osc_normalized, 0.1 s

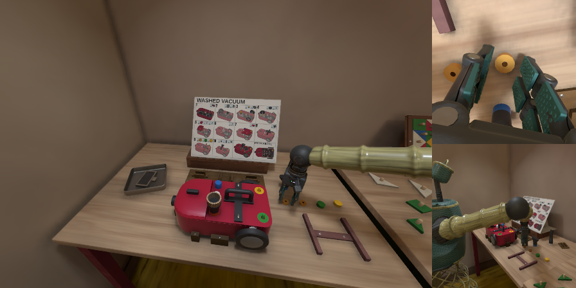R 691 -127 50, 0 0 -100, 25 97 0, 38. Base. Camera 135 29 624, 81 28 -52, 33 -94 0

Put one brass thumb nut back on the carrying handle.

[0.003, 0.009, -0.042, 0.000, -0.001, 0.013, 0.32, 0.000, 0.000, 0.000]
